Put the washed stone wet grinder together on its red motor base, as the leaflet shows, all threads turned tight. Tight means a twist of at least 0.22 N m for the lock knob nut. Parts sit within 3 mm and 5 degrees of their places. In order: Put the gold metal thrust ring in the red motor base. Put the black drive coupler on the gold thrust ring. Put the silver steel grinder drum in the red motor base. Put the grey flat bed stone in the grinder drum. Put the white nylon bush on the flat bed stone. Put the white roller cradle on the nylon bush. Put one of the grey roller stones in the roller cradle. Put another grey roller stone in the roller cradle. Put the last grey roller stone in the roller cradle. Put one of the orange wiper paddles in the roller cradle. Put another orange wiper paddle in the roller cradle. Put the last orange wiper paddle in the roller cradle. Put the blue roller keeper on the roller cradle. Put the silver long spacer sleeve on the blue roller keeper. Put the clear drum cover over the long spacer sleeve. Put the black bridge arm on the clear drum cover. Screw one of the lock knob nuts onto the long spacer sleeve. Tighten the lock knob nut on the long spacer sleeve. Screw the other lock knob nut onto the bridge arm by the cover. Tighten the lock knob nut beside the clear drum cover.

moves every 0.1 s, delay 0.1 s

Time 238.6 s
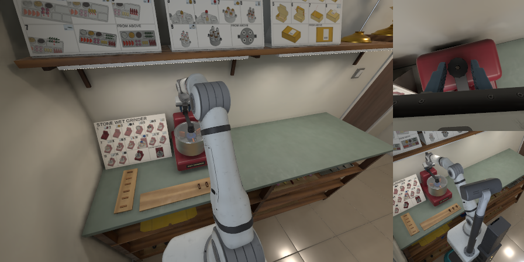C538 R479612447492589545598499518041e507539334

R499500500500457500500
R498500499500454500500
R498500498500450500500
R498500498500448500500
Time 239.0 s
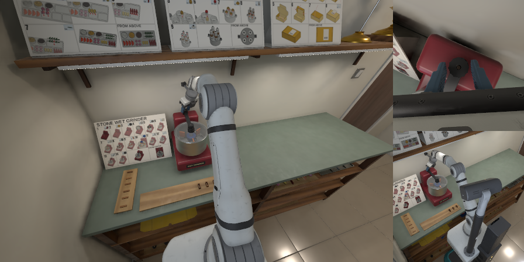C538 R478612447466589530565499576041e513541338

R499500498500448500479
R499501498500465500500
R500501499500489500500
R500499499500515500500
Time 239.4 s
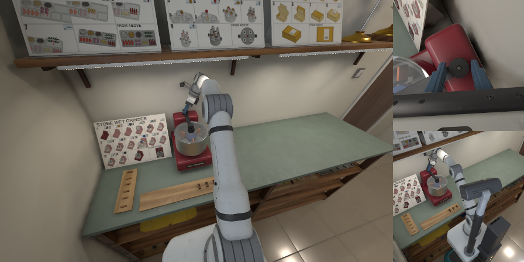C538 R478613446455589506511500599041e516554350

R501499500500536500500
R501499501500546500500
R502499501500547499500
R501499501500546499500
